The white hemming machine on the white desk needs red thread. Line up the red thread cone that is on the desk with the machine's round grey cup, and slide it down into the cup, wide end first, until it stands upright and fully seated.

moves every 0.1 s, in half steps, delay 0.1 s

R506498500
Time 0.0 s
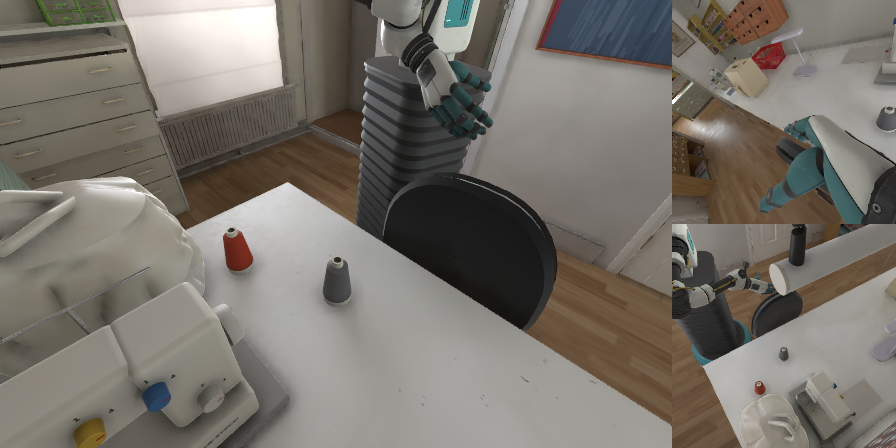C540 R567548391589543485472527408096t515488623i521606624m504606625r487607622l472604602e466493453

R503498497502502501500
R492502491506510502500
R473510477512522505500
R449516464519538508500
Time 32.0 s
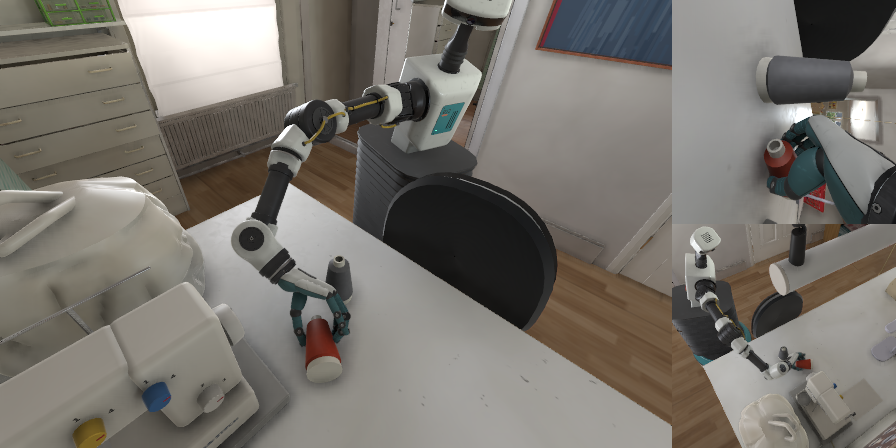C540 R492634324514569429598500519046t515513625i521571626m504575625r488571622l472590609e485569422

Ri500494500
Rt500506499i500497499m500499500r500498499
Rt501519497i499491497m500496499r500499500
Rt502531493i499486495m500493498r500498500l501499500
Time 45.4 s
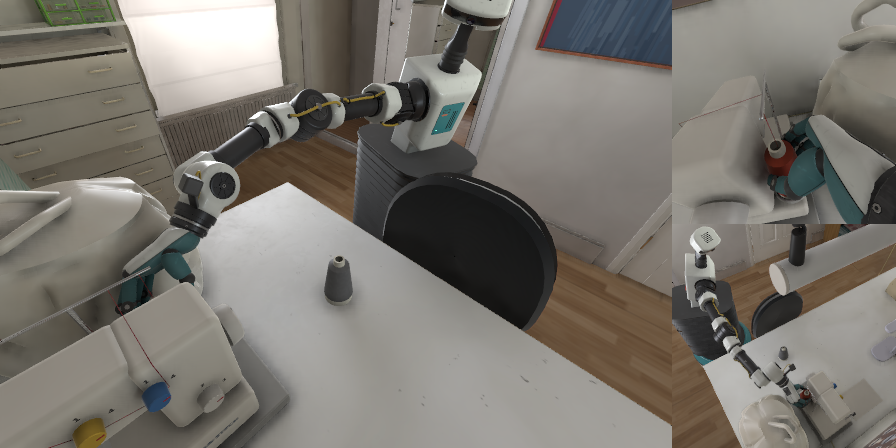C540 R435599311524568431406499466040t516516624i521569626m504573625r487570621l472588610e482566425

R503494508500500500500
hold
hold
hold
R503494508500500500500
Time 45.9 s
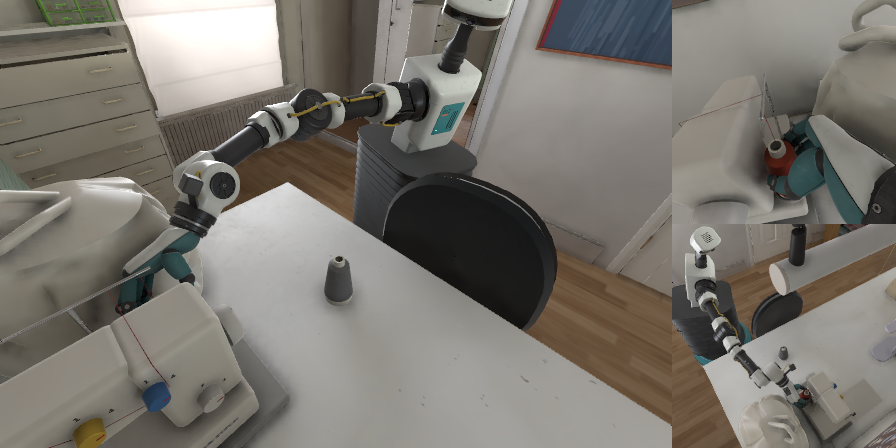C540 R435599311524568431406499466040t516516624i521569626m504573625r487570621l472588610e482565426

Rt504532491r501496499
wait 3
Rt502519497i499489498m500495499r500498500
Rt500502500i500499500m500499500r500499500l500501500
Rt500498500i500502500m500502500r500502500l500502499
Rt500497500i500504500m500504500r500504500l500504499
Rt500493499i500514499m500510500r500510500l500508497
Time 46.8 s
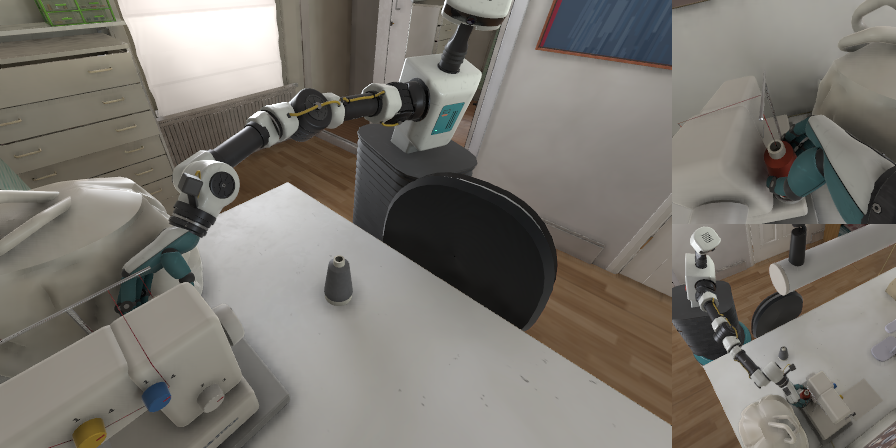C540 R435599311524568431406499466045t516513624i521570626m504574625r487570621l472589609e482565426

Rt499490499i500516499m500511500r500516500l500509497
Rt499493500l500505498
Rt499499500i500505500l500499500
Rr501502500l500496502
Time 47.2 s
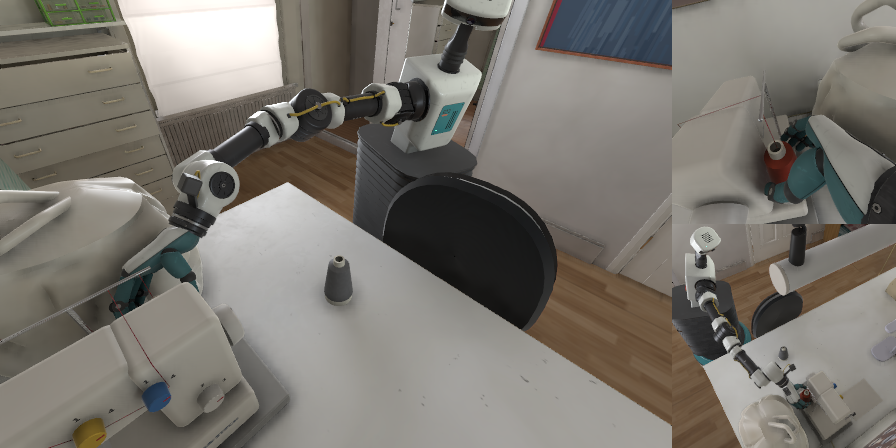C540 R435599311524568431406499466067t515504624i521586625m504585625r487586621l472597606e482565426

Rt500503500l500494502
Rl500494502
hold
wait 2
R507490511498502499500
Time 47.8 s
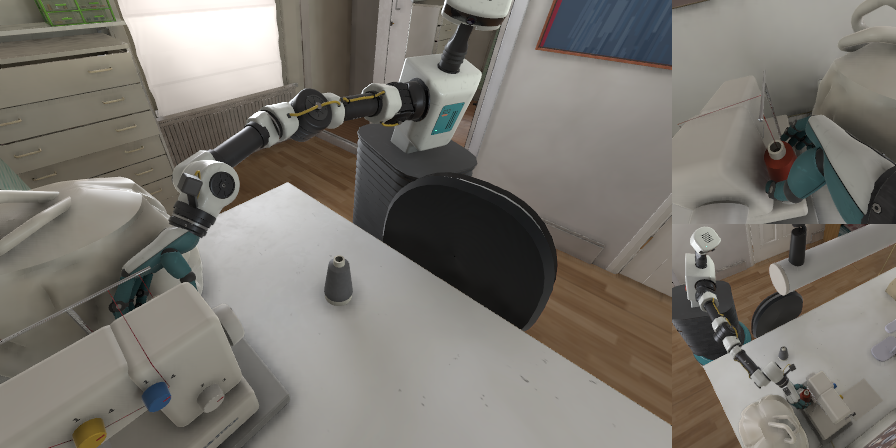C540 R435599311524568431406499466064t515507624i521586625m504586625r488587622l472589609e482565426

R507480514497508500500
R507468519497512500500
R508460525500514500500
R507456529500516500500
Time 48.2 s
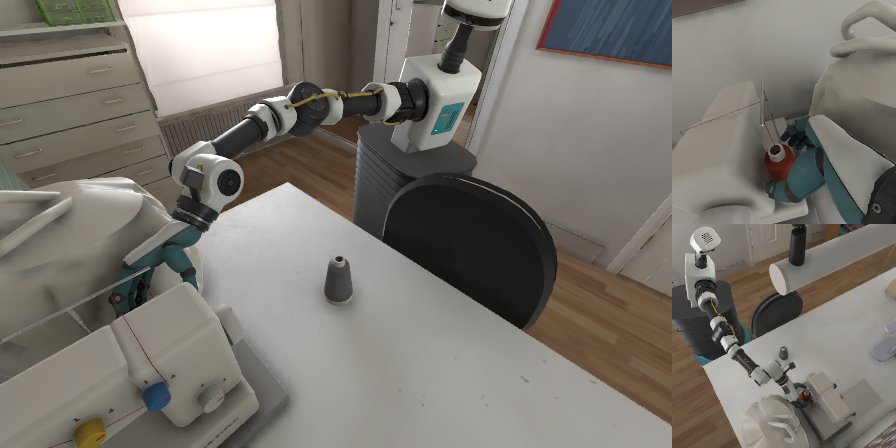C540 R435595312520567429404498471064t515507624i521586625m504586625r488587622l472589609e481563427

R507456532502518501500
R510462535502522501500
R514468536503524500500
R519470540500528500500
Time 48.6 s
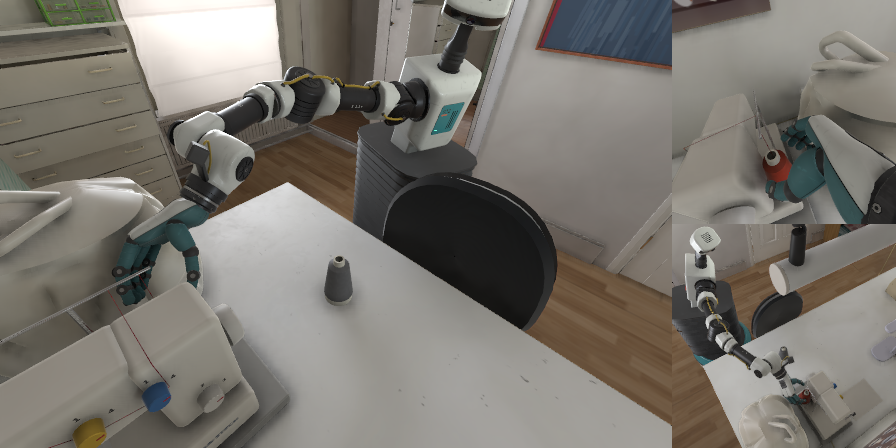C540 R436588317511568427401499483064t515507624i521586625m504586625r488587622l472589609e479556432

R525474545502534501500
R532478551502538501500
R538482554502542501500
R541488551500542500500
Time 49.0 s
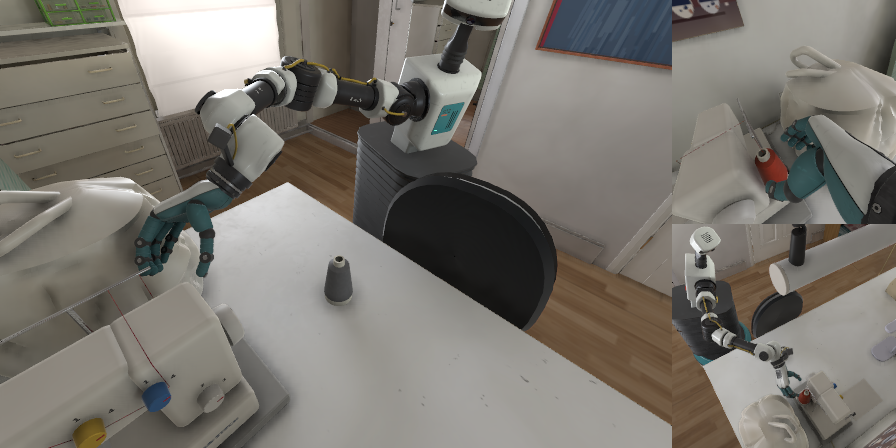C540 R440584324495568427400499506064t515507624i521586625m504586625r488587622l472589609e477551438

R542492549500540500500
R544496548502540501500
R545498549502540501500
R543500545502538501500
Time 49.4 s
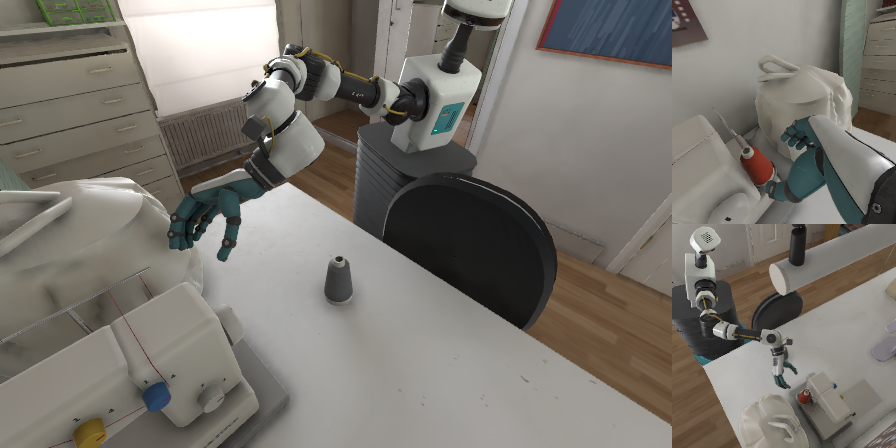C540 R447582333475567430405498533064t515507624i521586625m504586625r488587622l472589609e479545438

R534500537501530498500
R525500526501522498500
hold
hold
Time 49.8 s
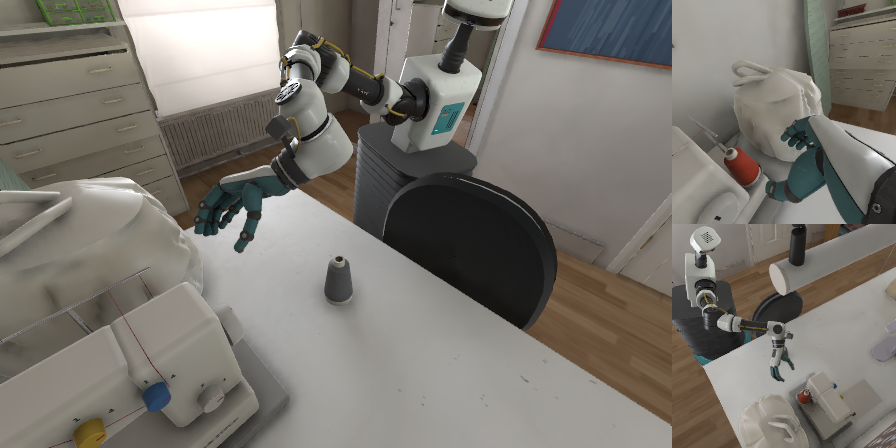C540 R452583339462567436413498550064t515507624i521586625m504586625r488587622l472589609e485539435

hold
hold
hold
hold
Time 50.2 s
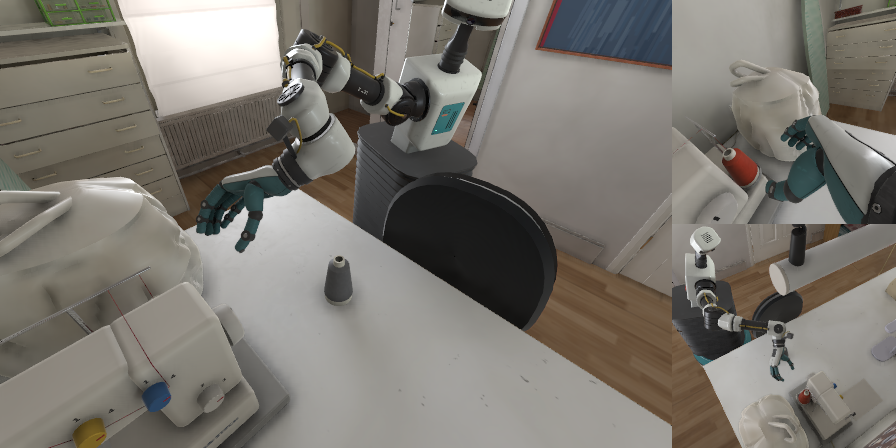C540 R453583339462567437413498550064t515507624i521586625m504586625r488587622l472589609e486538435

hold
hold
hold
hold
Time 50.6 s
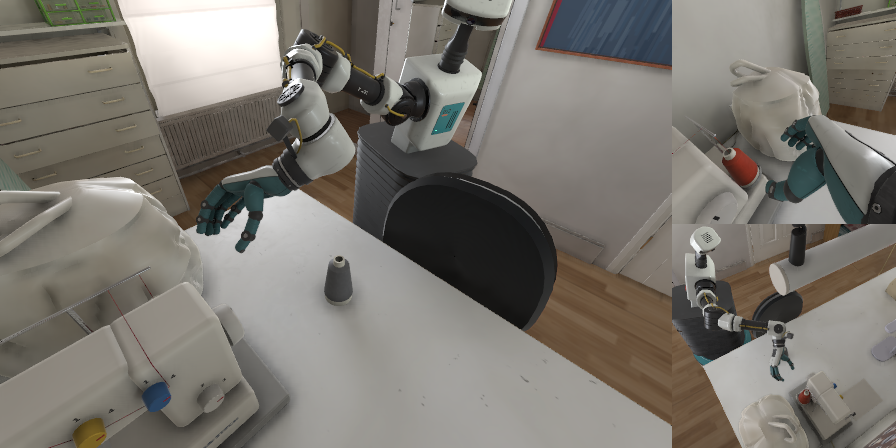C540 R453583339462568437413498550064t515507624i521586625m504586625r488587622l472589609e486539435

R502496504
done
